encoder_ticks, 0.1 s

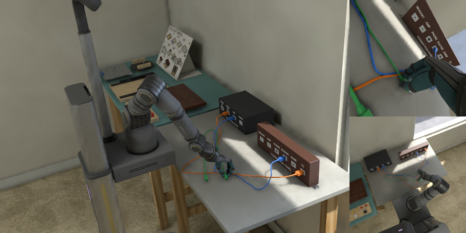R joints 87 41 37 134 -18 -15 -42, 344 -223 14, -1 -11 -99, 100 -9 0, 7, tips 13 30 105, 20 50 106, 6 50 105. Torso joints 574. Base. Camera -292 -1544 1080, 28 84 -46, 92 -37 -12
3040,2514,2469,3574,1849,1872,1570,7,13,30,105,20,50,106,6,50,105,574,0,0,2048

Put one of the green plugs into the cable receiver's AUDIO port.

3056,2498,2487,3576,1843,1895,1578,0,14,43,100,19,43,104,5,43,102,574,0,0,2048
